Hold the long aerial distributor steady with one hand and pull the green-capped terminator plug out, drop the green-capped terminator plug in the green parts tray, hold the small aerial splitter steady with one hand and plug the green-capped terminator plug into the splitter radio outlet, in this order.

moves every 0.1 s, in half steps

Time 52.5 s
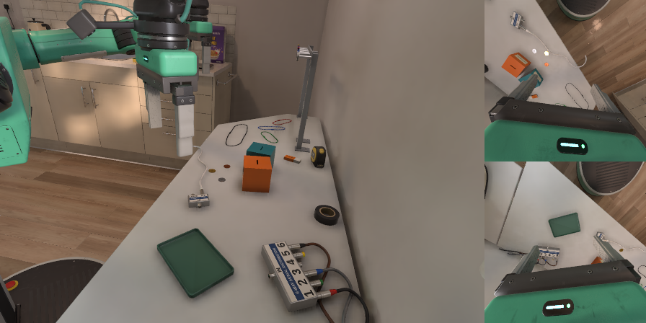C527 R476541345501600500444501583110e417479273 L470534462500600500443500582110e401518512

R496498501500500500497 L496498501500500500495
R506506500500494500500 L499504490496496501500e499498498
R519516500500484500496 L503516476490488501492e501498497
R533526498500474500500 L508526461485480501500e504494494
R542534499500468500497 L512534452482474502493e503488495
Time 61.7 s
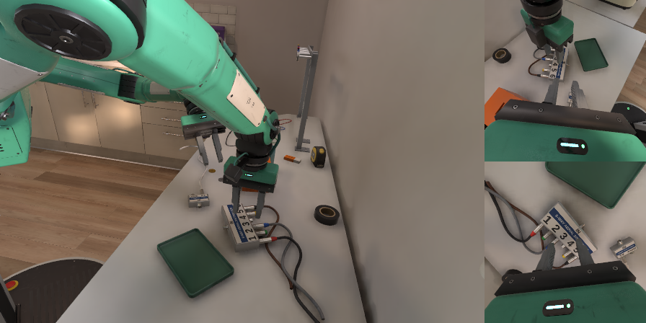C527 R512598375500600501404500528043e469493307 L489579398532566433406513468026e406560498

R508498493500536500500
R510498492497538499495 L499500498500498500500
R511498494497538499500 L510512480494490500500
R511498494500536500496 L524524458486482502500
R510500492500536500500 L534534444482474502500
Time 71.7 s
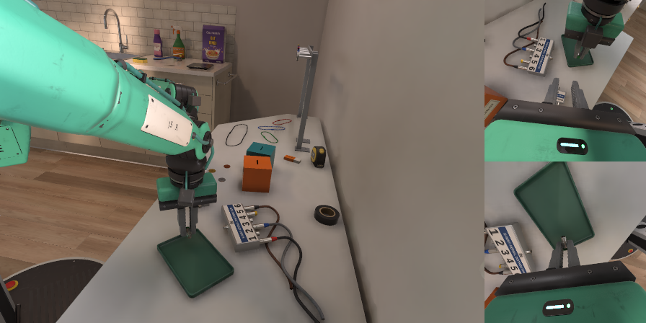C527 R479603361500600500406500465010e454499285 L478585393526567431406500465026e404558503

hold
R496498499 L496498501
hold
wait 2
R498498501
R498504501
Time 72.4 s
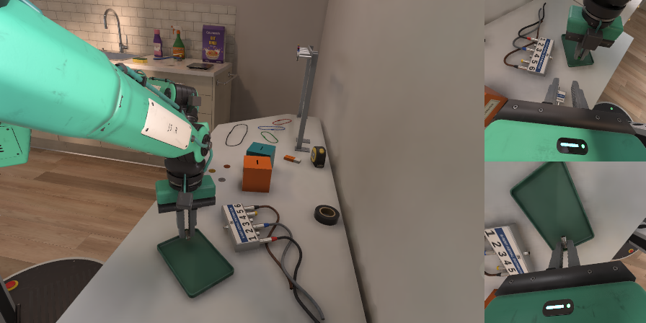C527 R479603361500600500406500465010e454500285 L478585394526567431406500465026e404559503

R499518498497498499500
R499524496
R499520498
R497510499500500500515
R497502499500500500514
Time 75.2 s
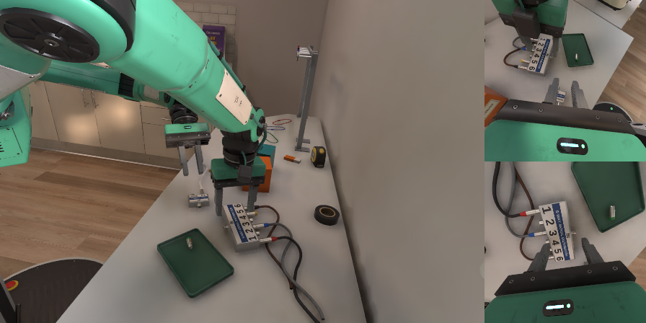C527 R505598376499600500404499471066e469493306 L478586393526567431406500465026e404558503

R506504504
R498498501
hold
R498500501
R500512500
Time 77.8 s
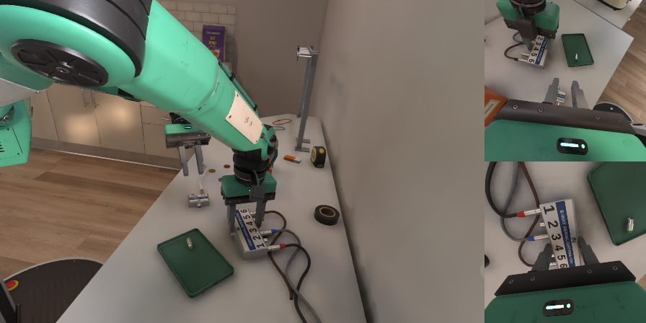C527 R511605370500600501404500471054e470498304 L478586393526567431406500465026e404558502

R529496455 L497514446
R531496454 L496520425
R532496456 L498522417503498501500
R531496454 L499522414e527496430
R529496455 L499524420
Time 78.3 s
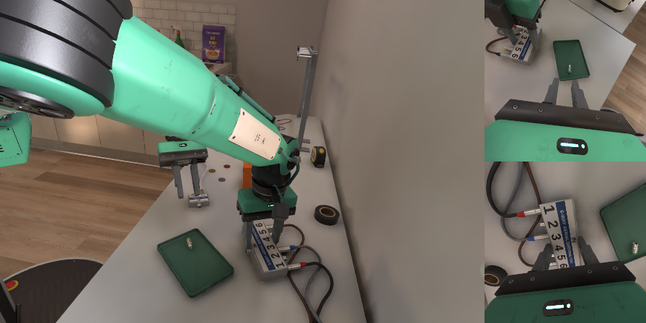C527 R520605358500600500404500471054e467503297 L478591374526568431406500465026e410559488

R529496455 L502526434
R530496456 L506530448
R527496462e502506499 L508530460
R523496467e503504501 L508528468
R517496474 L504518482
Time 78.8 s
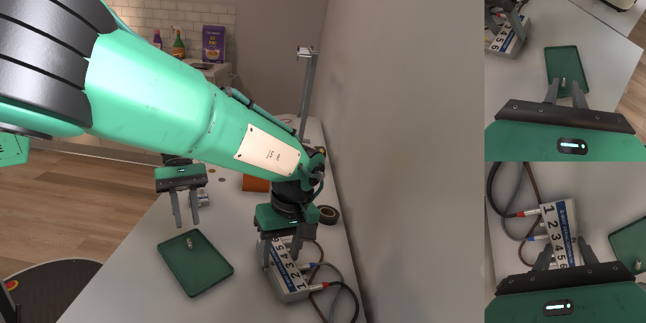C527 R528605347500600500404500471054e465505294 L480599360526568431406500465026e412563474

R512498479499500498514
R506498487500500500512
hold
hold
hold
hold
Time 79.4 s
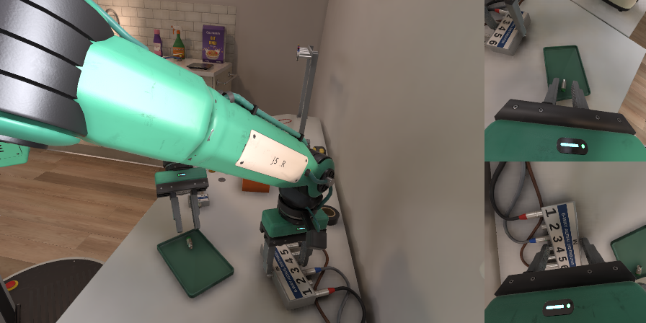C527 R531605344500600500404500471066e465506293 L480600359526568431406500465026e412563473

L499514498
L501530496502498499500
L500532494
L498522494500500500500
hold
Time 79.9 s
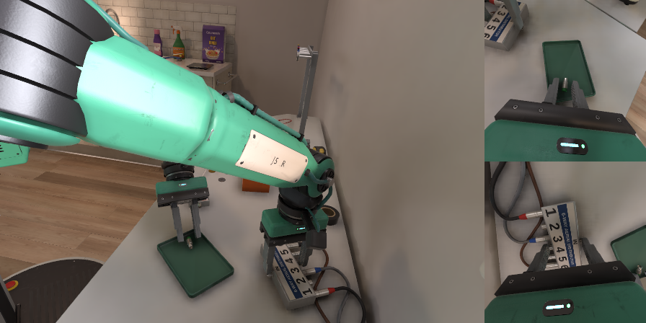C527 R531605344500600500404500471066e465506293 L481606358526568432407500464026e412567471

L497500499
hold
L498498501500500500474
hold
hold
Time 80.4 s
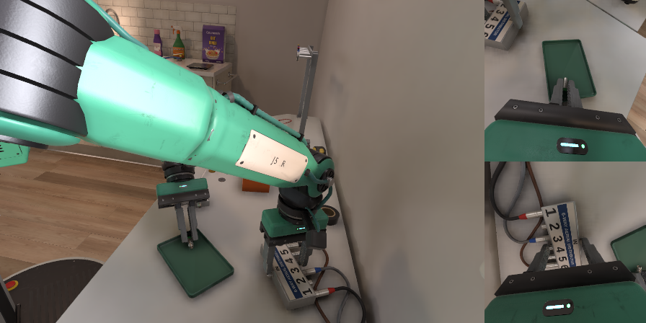C527 R531605344500600500404500471066e465506293 L481607358526568432407500464011e412567471

hold
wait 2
R496474501 L494470502
R493448504499502498492 L493444511e509470514
R483436518499504498500 L490442541500502500500e503470541
R471442533502508499495 L486458572500506500500e492484564
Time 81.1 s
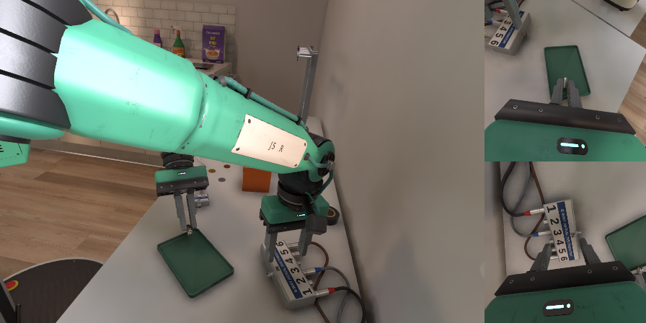C527 R529597345501600500404501473058e462504291 L480599361526569432406500465010e412562476

R465462541506520498500 L484476594500508500500e479500578
R464484539509530495495 L485490602500508500500e472508581
R463496535511536494500 L486498604498508501500e467512578
R464496537513536494494 L483500602498508501500
R463498540513536494500 L483500602500508500500
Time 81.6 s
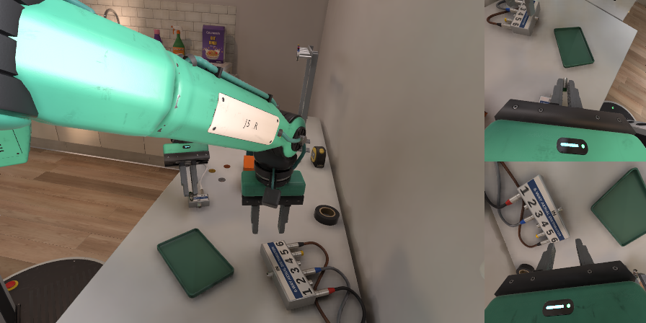C527 R520592356506600508400506499042e458503287 L477596388522568430404500471010e405563498

R463498540513536494495 L483502600500508500500
R462498538511536494500 L485508589500508500500
R462498538511536494495 L489518569500506500500
R462498538513536494500 L495532537
R462498538513536496494 L497542509e493518498
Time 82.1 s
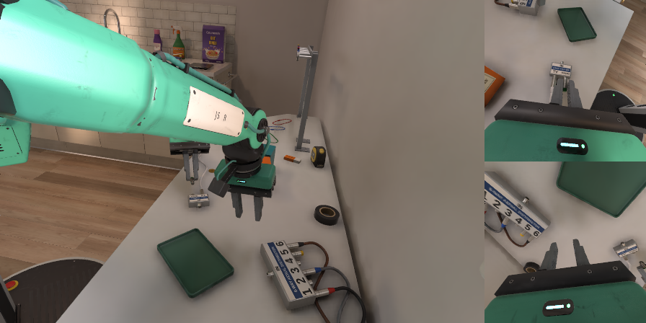C527 R511592366516598515406510533032e456502285 L474600408518568429403500476010e396568510

R461498536513536496500 L497530499
R463498535511536494495
R464496537511536494500
R462496538511536494494
R461498536513536494500
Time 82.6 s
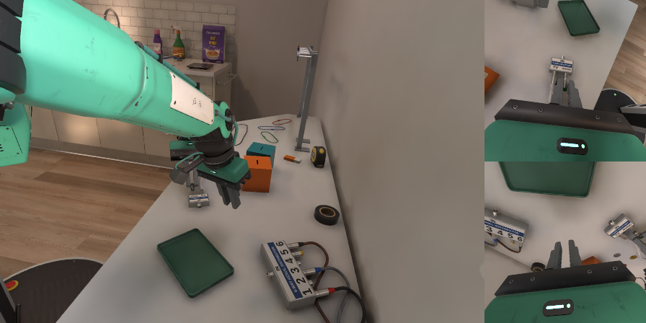C527 R502592376526595518423510563015e458499288 L474604408518568429403500476010e395569510

R463498535513536494495
R463498535513536494500
R463498535511536494497
R463498535511536494500
R465498535513536494495
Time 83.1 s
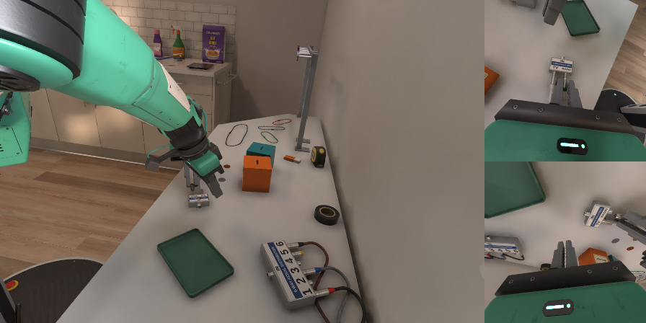C527 R492592386538591517449505586004e463497296 L474604408518568429403500476010e395569510

R466502532513534494500
R468506530511530494500
R466514530506520498500
R464524531502508499500
R464530531
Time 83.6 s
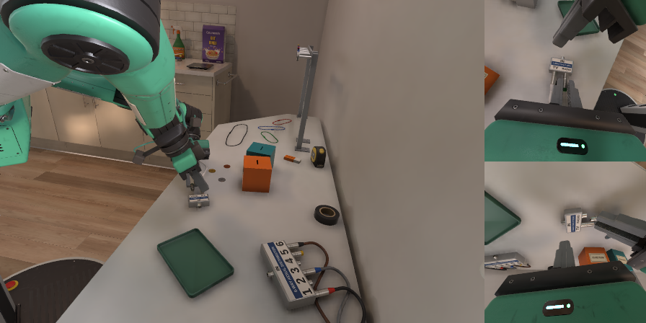C527 R484596394545588514469500595000e472496310 L474604408518568429403500476010e395569510

R467532528
R480520517
hold
hold
hold
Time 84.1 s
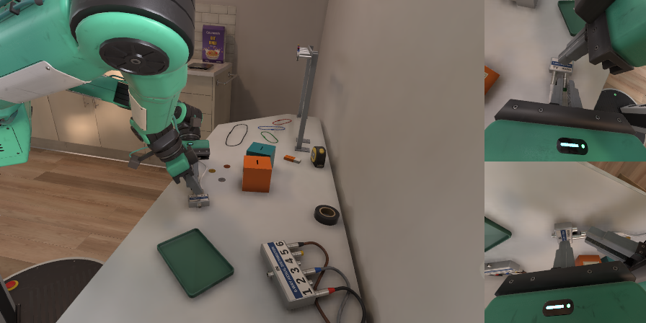C527 R480600398545588515469500595000e477497318 L474604408518568429403500476010e395569510

R500510500 L498504501
R500524500 L499512498501500502500
R500528500 L499514498
R500522500 L499512498
R497524499e509510514 L497506499
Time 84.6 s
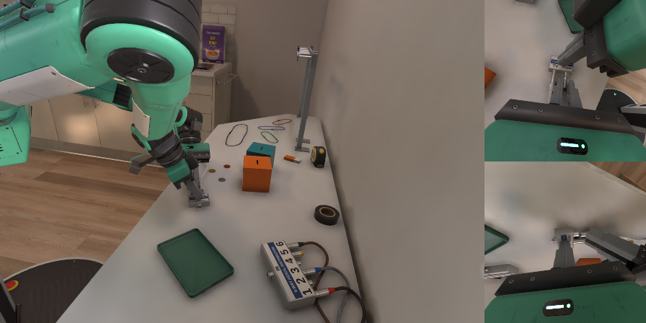C527 R480604398545588515469500595000e478500320 L474607408517568429403500476010e395570508

R497532499e511508522
R497534499e511510520
Re511514513
hold
hold
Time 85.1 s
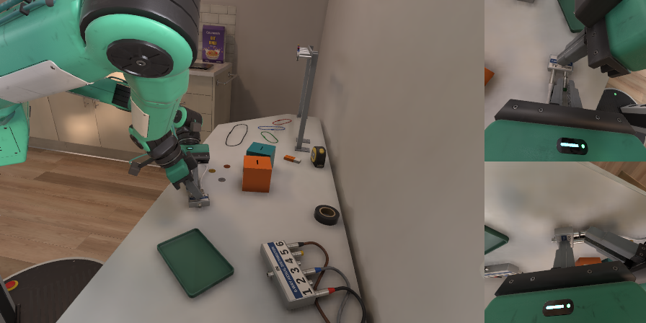C527 R480604398547587515469500595000e478499321 L474607407517568429403500476010e395571508

hold
hold
L503498501
hold
L503498501
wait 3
R499538498 L500502500
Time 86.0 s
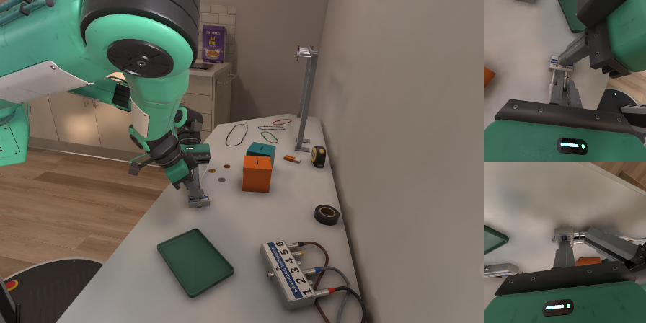C527 R480604398547587515469500595000e478499321 L474607407517568429403500476010e396571508

R499540498 L501502497499500498500
hold
hold
L501500497
L503500495
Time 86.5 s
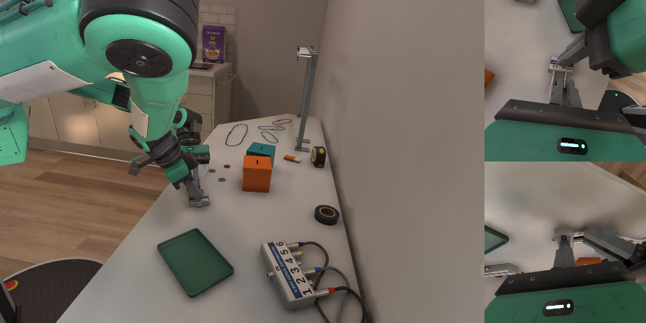C527 R480604398547587515469500595000e478499321 L474607407518568429403501476010e396571508

L502500493
L504500492
L503500491
L504500488
L504500488
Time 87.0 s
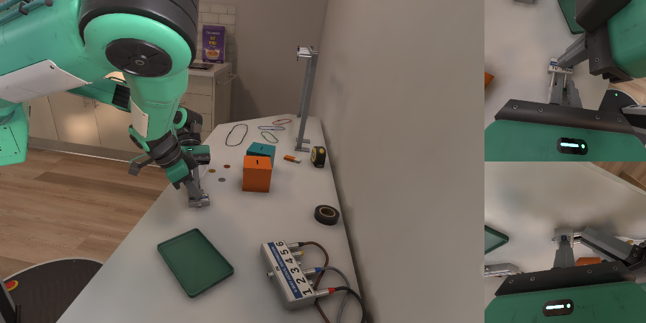C527 R480604398547587515469501595000e478499321 L475607406518569430403500476010e396571507

L504500488
L506500485
R498540501
L505500484
hold
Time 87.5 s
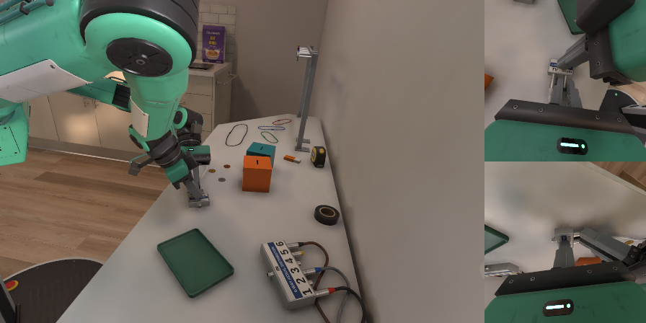C527 R480604398547587515469501595000e478499321 L475607405517569430403500476010e397570506

L505500484
R499540498
hold
L504500488
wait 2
L501500496
L497500505
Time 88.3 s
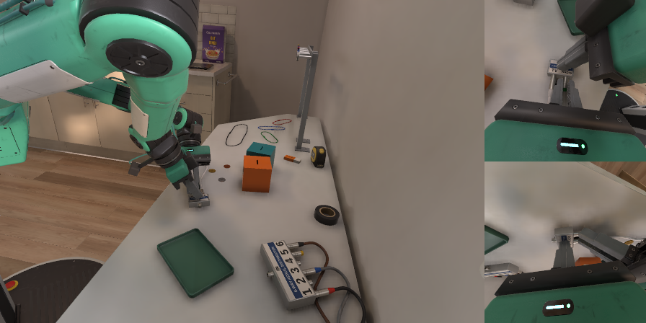C527 R480604398547587515469500595000e478499321 L475607405518569429403501476010e397571506

hold
R499540498 L497500505
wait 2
L499498503
L499498503501500502514
L498498501501502502504
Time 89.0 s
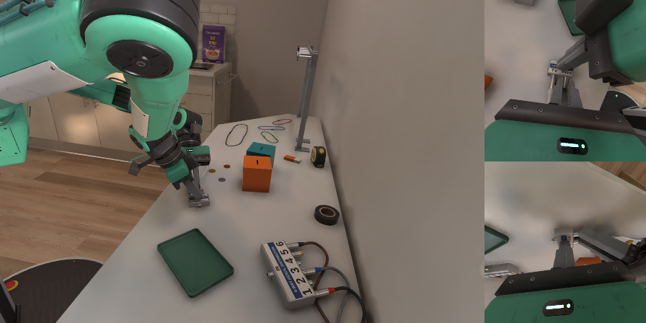C527 R480604398547587515469500595000e478499321 L475607405518568429403500476022e397571506

hold
hold
hold
hold
L501500502
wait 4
L503502501
L502504499
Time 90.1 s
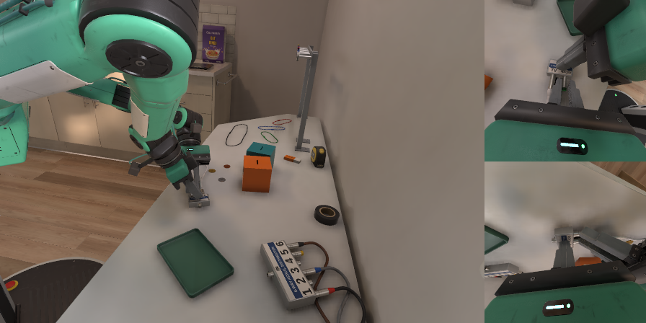C527 R480604398547587515469500595000e478499321 L475607405517568429403500477014e397571506

hold
hold
hold
L499484504
R499536498 L499468511
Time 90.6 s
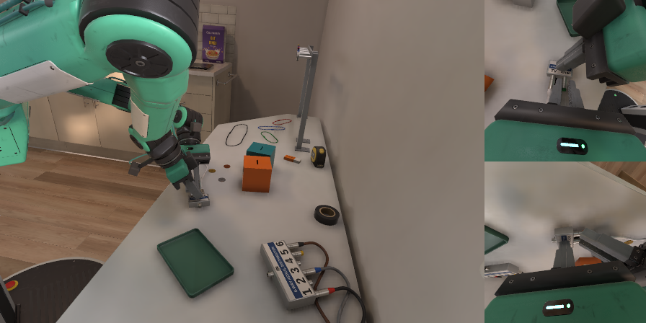C527 R480604398547587515469500595000e478499321 L474605405517568429403500477014e397571506

R499520498 L496454520e499472523
R499500498 L492446528e494468532
R506478492 L489440537e488470535
R512458485 L484440541500500500526e484474535
R518446477 L484446541e483476533
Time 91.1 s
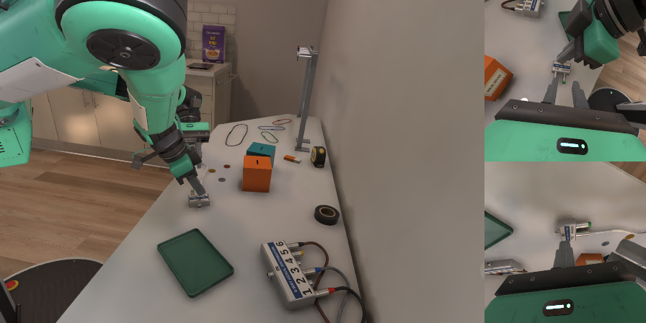C527 R483598396545588515469500595000e475496316 L473591414517568429403500476039e395563514

R526446470 L487456536e485482526
R535450465 L492476521e492492513
R537452465500500500540 Le497498503
R534458468 L498500501
R525466475500500500500e470498461
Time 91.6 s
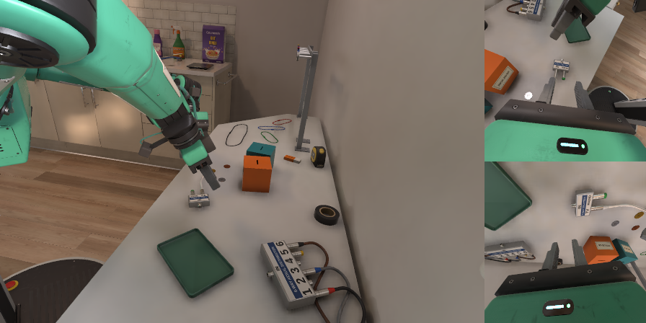C527 R492586387544588515468499595038e463494298 L472586418517568429403500476040e393560518

R514480485
hold
hold
hold
hold
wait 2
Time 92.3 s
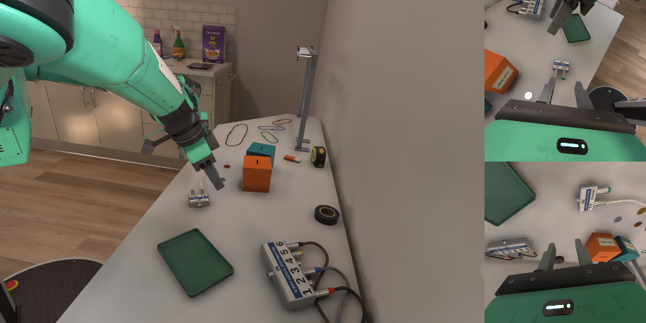C527 R493584386544588515469500595040e461494295 L472586418517568429403500476040e393560518

hold
L494498500
hold
hold
hold
hold
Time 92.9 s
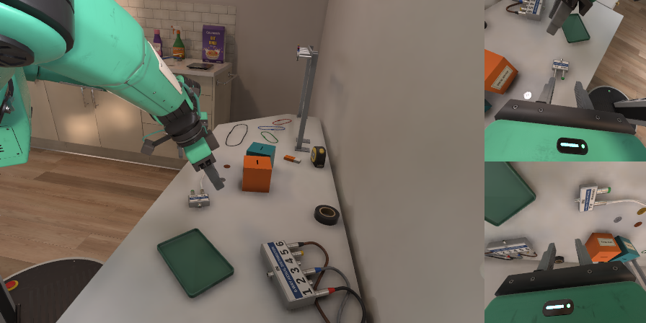C527 R493584386544588515468500595040e461494295 L471586418517568429403500476040e393560518

hold
hold
hold
hold
hold
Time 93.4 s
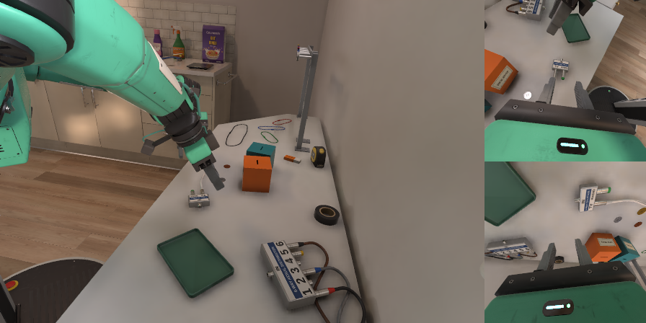C527 R493584386544588515468500595040e461494295 L471586418517568429403500476040e393560518

hold
hold
hold
hold
hold
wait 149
done
